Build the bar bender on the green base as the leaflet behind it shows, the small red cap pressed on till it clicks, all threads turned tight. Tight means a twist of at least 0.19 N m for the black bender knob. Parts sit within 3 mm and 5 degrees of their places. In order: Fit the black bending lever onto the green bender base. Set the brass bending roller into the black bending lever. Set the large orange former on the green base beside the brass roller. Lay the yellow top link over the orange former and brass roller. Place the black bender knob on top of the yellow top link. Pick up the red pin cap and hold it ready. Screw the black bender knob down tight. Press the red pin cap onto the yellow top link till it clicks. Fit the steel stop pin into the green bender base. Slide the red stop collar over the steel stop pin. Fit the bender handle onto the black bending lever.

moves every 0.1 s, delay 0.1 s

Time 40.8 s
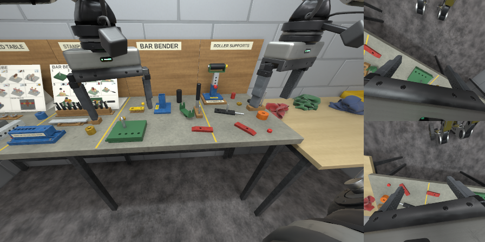C535 R557535324500600500409500458110e610497277 L465537313500600500409500458110e416493261 E475535

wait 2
R501501500
R503501501500501501500
R505502501500503502500
R507503501501503502500e505506495
R509504502501503502500e506507493
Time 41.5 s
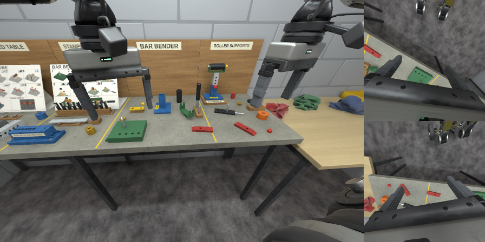C535 R559536324498600500408498460110e612499276 L465537313500600500409500458110e416493261 E475535

R510506502501504502500e507510494
R510508502500505503500e508513495
R510509502500505504500
R510510503500505504500
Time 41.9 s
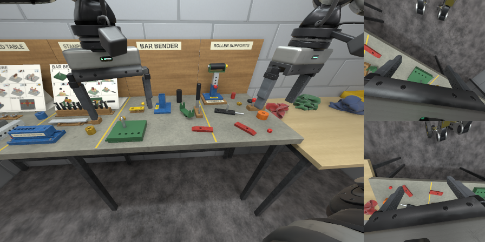C535 R563539325494600501406495466110e615505274 L465537313500600500409500458110e416493261 E475535

R508512503500504504500
R506513503500504504500e508520499
R505514504500504505500e508524501
R503515505500503505500e506524503
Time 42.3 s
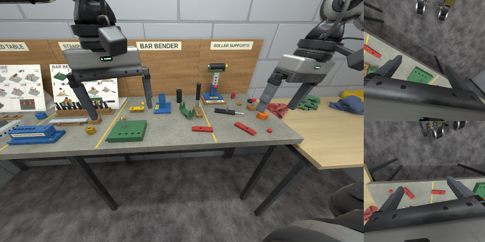C535 R566544326487599502405488472110e619514273 L465537313500600500409500458110e416493261 E475535

R499516505500502504500e504522505
R496516505500501503500e503522507
R494515506500500503500e501522510
R491514507500499503500e500520511
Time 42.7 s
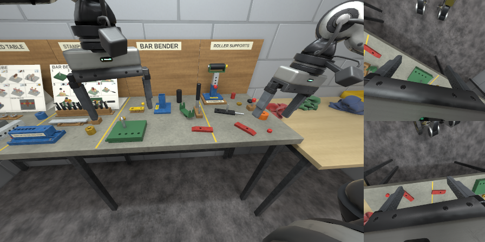C535 R566551328481598502405482475110e620523276 L465538313500600500409500458110e416494261 E475535

R488514507500498502500e498518514
R487512507501497501500e497516515
R486510507502497500500e496512515
R485508508502497500500e495508516
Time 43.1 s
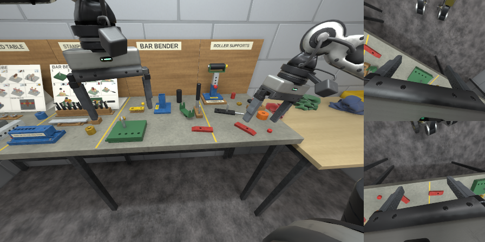C535 R561556332478598503406480471110e618530282 L465537313500600500409500458110e416493261 E475535

R484507508502496499500e494506517
R485505508503496498500e494504517
R486503507503497497500
R487501507503497497500
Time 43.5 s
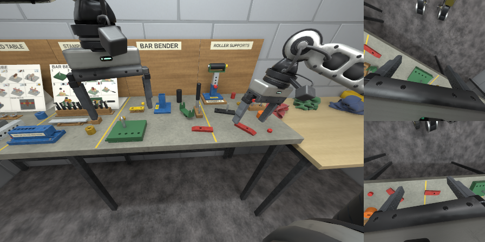C535 R554559335480598505408483465110e615532289 L465537313500600500409500458110e416493261 E475535

R488501506503497496500e492499514
R490500506504497496500e494494510 Le500498500
R492499506504497496500e494493508
R493497506504498496500e494492507
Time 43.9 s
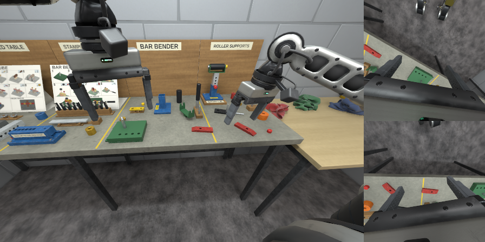C535 R549560337485599509408490461110e612531295 L465538313500600500409500458110e416493261 E475535

R494497505504498496500e495493506
R496498504503499497500e496495504
R497498504503499497500e497496504
R498498503e497495503
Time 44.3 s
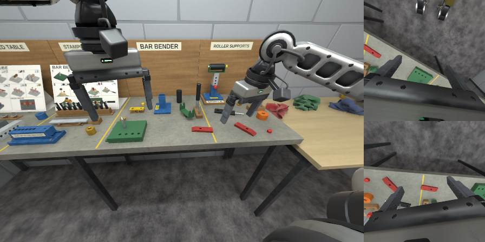C535 R547558340491599514409497458110e610528297 L465537313500600500409500458110e416493261 E475535

R499499501501500498500
R499499501501500499500
hold
hold
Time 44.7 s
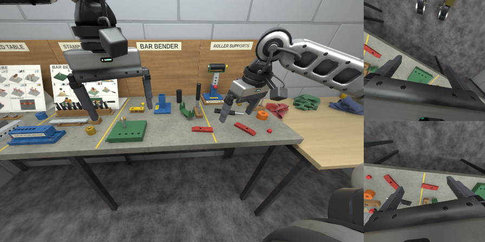C535 R546558340493598516409500458110e610527298 L465538313500600500409500458110e416493261 E475535

hold
B505500500
B514500500
B527500500
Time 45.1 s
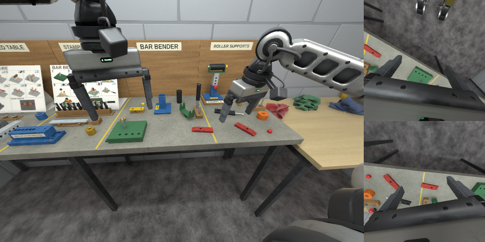C535 R546558340492598516409500458110e610527298 L465537313500600500409500458110e416493262 E475535

B538500500
B548500500
B556500500
B561500500
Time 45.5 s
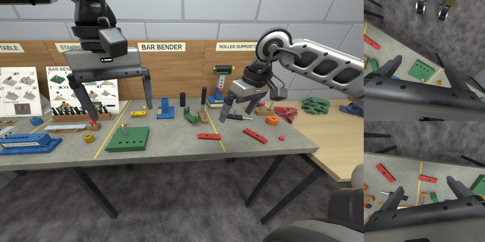C535 R546558340492598516409500458110e610527298 L465538313500600500409500458110e416493262 E475535

B564500500
B565500500
B563500499
B559500499
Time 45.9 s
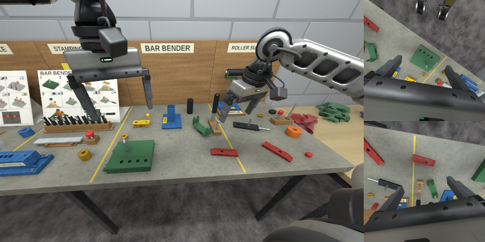C536 R546558340493599516409500458110e610527298 L465538313500600500409500458110e416493261 E475535

B552500500
B544500500
B534500500
B523500500
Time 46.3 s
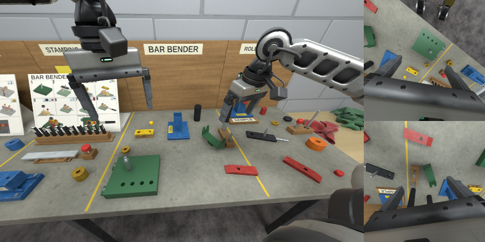C536 R546558340493599515409500458110e610527297 L465538313500600500409500458110e416493261 E475535

B511500500
B502500494
B499500481
B499500465
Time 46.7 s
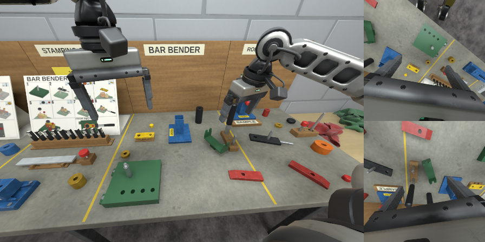C535 R546558340493599516409500458110e610527298 L465538313500600500409500458110e416493262 E475535

R502500500 L501500501 B500500450
R502500500 B501500439
B501500433
L501500500 B500500432
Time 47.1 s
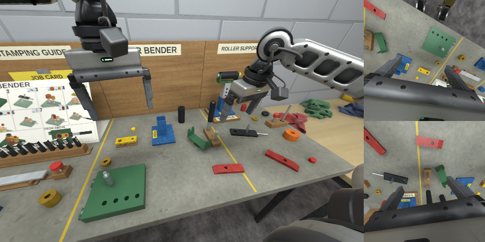C535 R547558340493598516409500458110e610527297 L465538313500600500409500458110e416493261 E475535

B500500435
L500500500 B500500443
B500500455
B500500471
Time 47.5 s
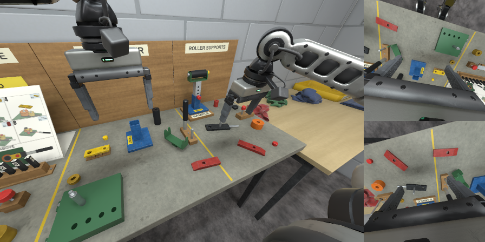C535 R547558340492598516409500458110e610527297 L466538313500600500409500458110e416493262 E475535

R499500500 L499500499 B500500487
R498500500 L498500499
hold
hold
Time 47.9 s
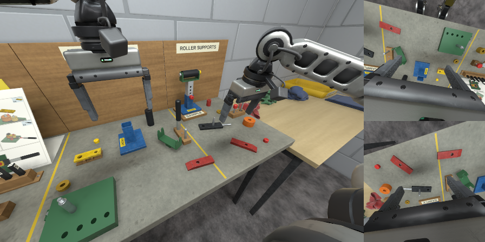C535 R546558340493598516409500458110e610527298 L465538313500600500409500458110e416493261 E475535

hold
E501500
E516505
E543514
E570522
